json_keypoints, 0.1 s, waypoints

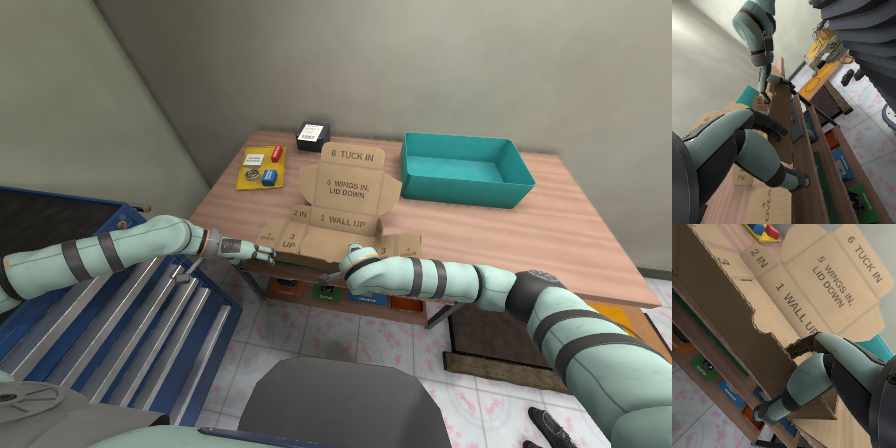R 412 2 814, 0 0 -100, 100 5 0, 81, tips 13 -6 103, 18 89 104, 3 92 105. L 379 247 850, 13 -18 -97, -21 96 -21, 60, tips 12 -3 104, 18 -76 106, 3 -76 105. Base. Head 6 46. Camera 128 11 1370, 61 8 -79, 11 -99 -1
{"right": {"points": [411.8, 2.3, 934.4, 361.5, -0.1, 814.5, 462.0, 4.5, 814.4], "thumb": [13.1, -5.6, 103.0], "index": [17.5, 88.9, 104.2], "middle": [3.3, 91.5, 105.2]}, "left": {"points": [362.8, 268.6, 966.5, 370.2, 284.7, 841.3, 386.9, 208.7, 857.8], "thumb": [12.4, -3.5, 104.4], "index": [17.6, -75.6, 105.6], "middle": [3.3, -75.7, 105.1]}, "base": [0.0, 0.0, 0.000], "head": [0.112, 0.798]}

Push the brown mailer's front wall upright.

{"right": {"points": [415.5, 1.1, 926.7, 361.2, -2.3, 808.5, 461.6, 4.1, 805.1], "thumb": [12.7, -5.4, 103.1], "index": [17.5, 89.0, 104.7], "middle": [4.2, 97.3, 105.3]}, "left": {"points": [392.6, 271.3, 959.3, 399.5, 288.8, 834.3, 416.1, 212.9, 849.7], "thumb": [12.5, -3.7, 104.3], "index": [17.5, -75.1, 105.5], "middle": [3.3, -76.1, 105.1]}, "base": [-0.8, -0.4, -0.001], "head": [0.098, 0.798]}
